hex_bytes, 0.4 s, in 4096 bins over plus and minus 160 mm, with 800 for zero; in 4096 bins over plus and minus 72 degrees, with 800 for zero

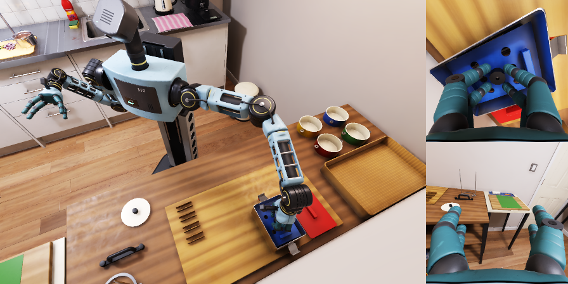R -715 614 636, 16 14 -98, -96 -19 -19, 112, tips 19 -66 131, 19 66 131, -19 66 131, -19 -66 131. L 245 806 252, 0 100 0, 7 0 100, 19, tips 18 17 131, 19 -17 131, -19 -17 131, -19 18 131. Base. Camera 1706, 0 79 62, 100 1 0

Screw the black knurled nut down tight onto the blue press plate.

8008008008008008000008008008008008008008008008008008008007FF8047FE8037F4828EDC8007C180080084A8008008437FE8007CC801800800800
